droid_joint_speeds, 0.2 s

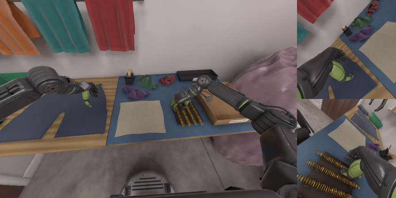R joints 65 48 -69 77 109 -75 -72, 496 -222 827, -1 1 -100, -6 100 1, 28, tips 15 25 125, 21 68 125, 4 69 125, -12 69 122, -28 71 109. L joints 77 68 -68 121 66 -74 43, 467 259 969, -1 0 -100, -98 18 1, 52, tips 15 -13 124, 21 -80 125, 4 -80 125, -12 -81 122, -27 -83 109. Torso joints 373. Base. Head -3 46. Camera 103 -4 1343, 69 -4 -72, -5 -100 0

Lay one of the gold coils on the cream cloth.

[-0.05, 0.00, -0.01, 0.02, -0.02, 0.05, 0.00, 0.71, 0.000, 0.000, 0.000, 0.000, 0.000, 0.000, 0.000, 0.000, 0.000, 0.000, 0.000, 0.000, 0.000, 0.000, 0.000, 0.00, 0.00, 0.00, 0.00, 0.00, 0.00, 0.00, 0.46, 0.000, 0.000, 0.000, 0.000, 0.000, 0.000, 0.000, 0.000, 0.000, 0.000, 0.000, 0.000, 0.000, 0.000, 0.000, 0.000, 0.000, 0.000, 0.00, 0.00, 0.00]
